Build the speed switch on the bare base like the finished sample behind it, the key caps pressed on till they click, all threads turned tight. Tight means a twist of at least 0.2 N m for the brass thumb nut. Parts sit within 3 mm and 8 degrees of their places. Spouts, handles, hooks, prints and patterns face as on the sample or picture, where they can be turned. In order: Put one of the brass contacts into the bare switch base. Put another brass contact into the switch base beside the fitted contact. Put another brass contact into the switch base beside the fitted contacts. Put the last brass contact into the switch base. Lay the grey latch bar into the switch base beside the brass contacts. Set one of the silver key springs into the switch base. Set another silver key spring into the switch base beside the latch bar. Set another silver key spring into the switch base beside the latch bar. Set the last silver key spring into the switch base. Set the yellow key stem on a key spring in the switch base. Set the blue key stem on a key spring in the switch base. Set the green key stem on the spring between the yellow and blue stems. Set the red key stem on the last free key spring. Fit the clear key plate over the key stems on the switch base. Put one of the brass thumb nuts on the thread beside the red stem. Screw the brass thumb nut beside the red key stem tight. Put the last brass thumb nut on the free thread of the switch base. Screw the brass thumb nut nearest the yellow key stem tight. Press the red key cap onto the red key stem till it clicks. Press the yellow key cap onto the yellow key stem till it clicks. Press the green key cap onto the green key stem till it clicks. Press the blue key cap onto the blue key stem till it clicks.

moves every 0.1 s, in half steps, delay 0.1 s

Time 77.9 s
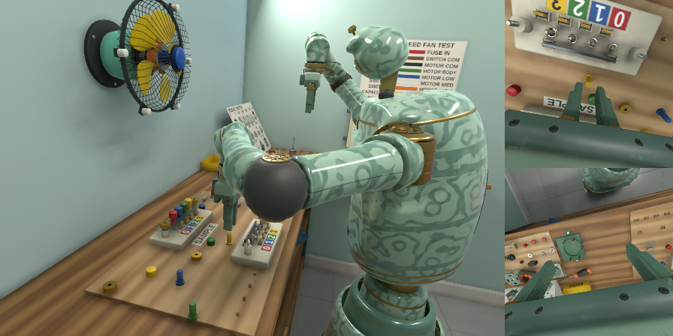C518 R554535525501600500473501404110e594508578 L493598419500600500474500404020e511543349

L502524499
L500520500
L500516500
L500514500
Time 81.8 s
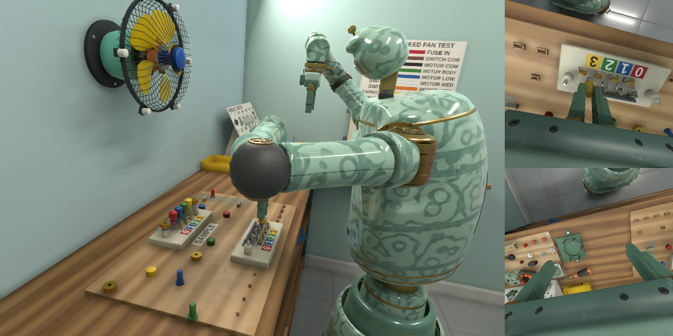C518 R554535525501600500473501404110e594508578 L513596430500600500473500404011e505540358

L501508498
hold
hold
hold
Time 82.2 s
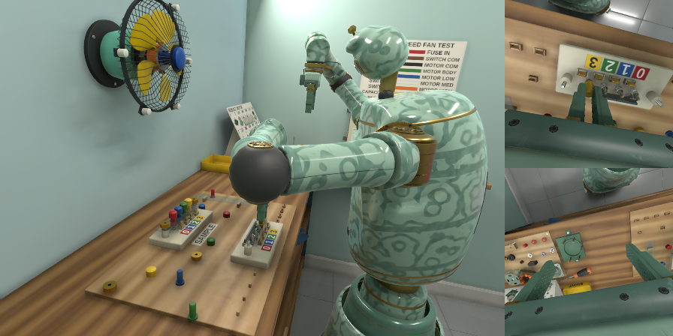C518 R554535525501600500473501404110e594508578 L513597430500600500473500404011e506541358

hold
L500500500500500500510
L500500500500500500509
hold
hold
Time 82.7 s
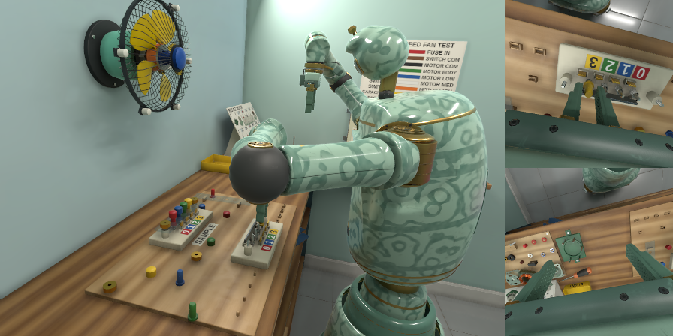C518 R554535525501600500473501404110e594508578 L513597430500600500473500404020e506541358

L502492501
L502478501
L501466498
L497462495
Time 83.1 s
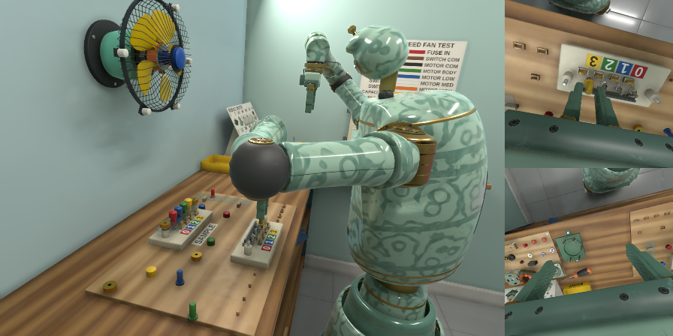C518 R554535525501600500473501404110e594508578 L513594430500600500473500404020e506539358

L487470482
L469486462
L453496440
L439500424
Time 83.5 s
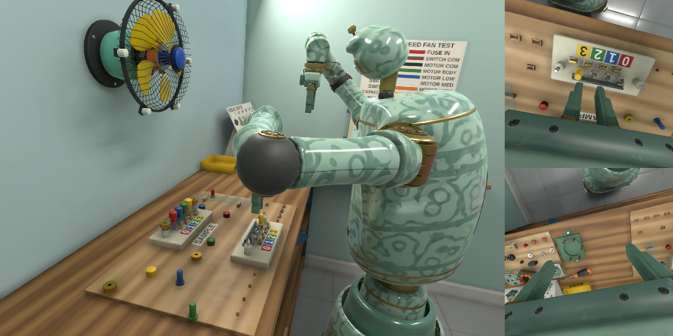C518 R554535525501600500473500404110e594508578 L508589424500600500473500404020e508536353

L432498418
L432498418
L433500416
L431500415
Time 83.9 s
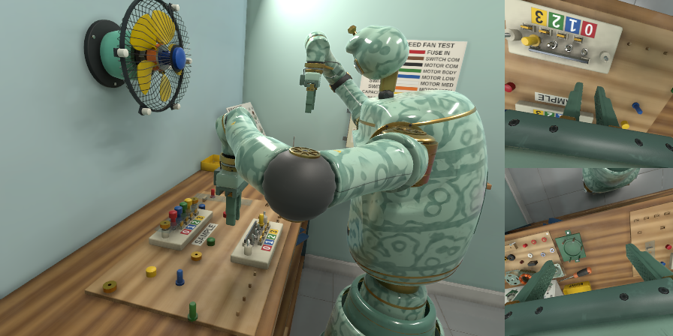C518 R554535525501600500473500404110e594508578 L493589406501600501473501404020e518538340

L429502415
L430506417
L437518423
L446532434
